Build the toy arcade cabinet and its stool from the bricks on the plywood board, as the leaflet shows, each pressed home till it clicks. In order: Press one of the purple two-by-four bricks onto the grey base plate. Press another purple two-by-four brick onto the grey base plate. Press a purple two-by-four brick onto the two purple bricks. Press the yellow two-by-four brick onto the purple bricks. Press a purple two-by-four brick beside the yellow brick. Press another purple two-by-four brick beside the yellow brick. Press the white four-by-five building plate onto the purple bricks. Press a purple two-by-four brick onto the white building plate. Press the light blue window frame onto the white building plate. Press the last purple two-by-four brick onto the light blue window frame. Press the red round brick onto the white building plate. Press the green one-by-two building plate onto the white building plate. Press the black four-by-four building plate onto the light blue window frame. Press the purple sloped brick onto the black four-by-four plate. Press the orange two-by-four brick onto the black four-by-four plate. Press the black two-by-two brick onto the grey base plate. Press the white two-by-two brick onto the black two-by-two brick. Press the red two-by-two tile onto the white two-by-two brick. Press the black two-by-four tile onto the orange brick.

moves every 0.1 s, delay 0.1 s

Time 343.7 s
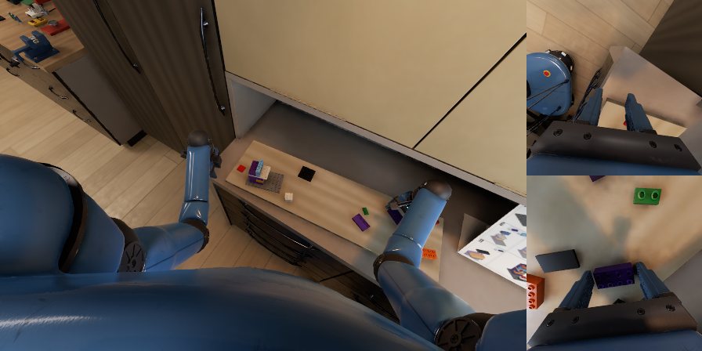C560 R634708320500600500466500594077e580646261 L446699369504600507524492597041e447651285

R500499500500500500475
hold
hold
R500500500
hold
hold
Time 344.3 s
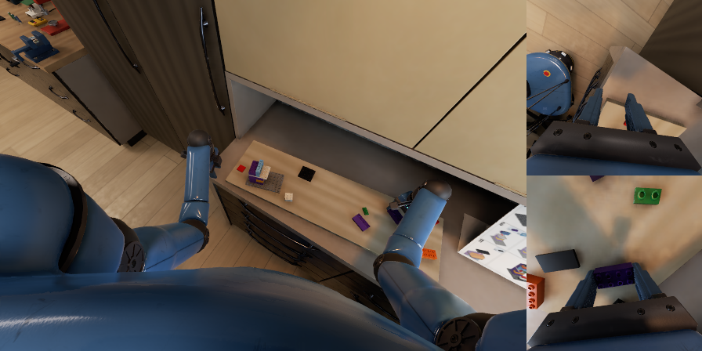C560 R634708320500600500466500594062e581646261 L446699369504600507524492597041e447651285

hold
hold
R491491503500501500500
R479482506500502500500
R465483511500504500500
R453488515500506501500
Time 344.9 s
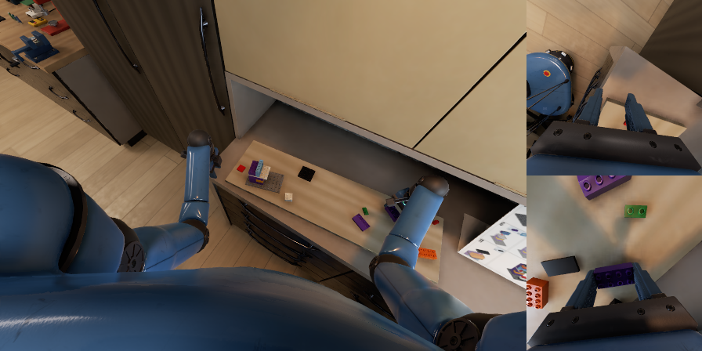C560 R625703323501600500469500595062e576648260 L446699369504600507524492597041e447651285

R449489516500506501500
R449490516500506500500
R449490517500507500500
R449490516500507501500
R449490516500506501500
